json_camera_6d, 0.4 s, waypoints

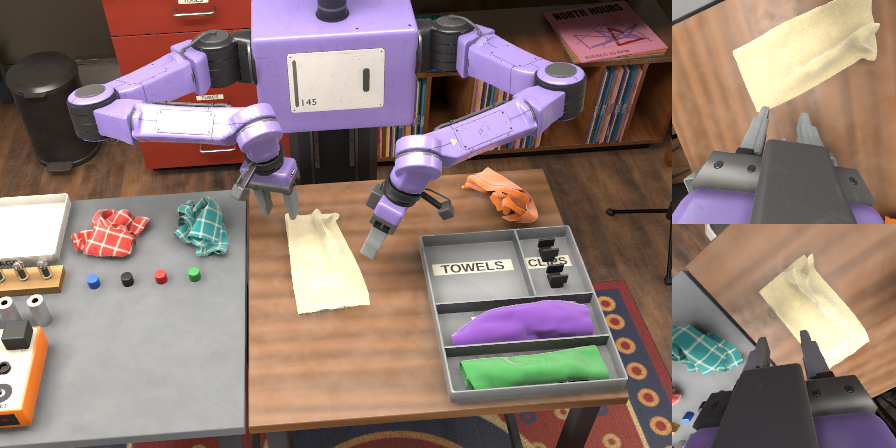R -107 -30 1521, 15 65 74, 94 15 -32, 45. L 71 35 1465, -33 70 63, 35 -53 77, 42. Base. Camera 1177, -2 -69 -72
{"right": {"position": [-0.107, -0.030, 1.521], "rotation": [0.320, -0.742, 0.590, 0.936, 0.149, -0.320], "gripper": 0.045}, "left": {"position": [0.071, 0.035, 1.465], "rotation": [-0.874, -0.481, 0.072, 0.355, -0.530, 0.770], "gripper": 0.042}, "base": [0.000, 0.000, 0.000]}

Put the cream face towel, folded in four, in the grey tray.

{"right": {"position": [-0.109, -0.009, 1.509], "rotation": [0.688, -0.623, 0.372, 0.702, 0.443, -0.557], "gripper": 0.048}, "left": {"position": [0.053, 0.023, 1.481], "rotation": [-0.954, -0.293, -0.072, 0.140, -0.640, 0.756], "gripper": 0.045}, "base": [0.000, 0.000, 0.000]}
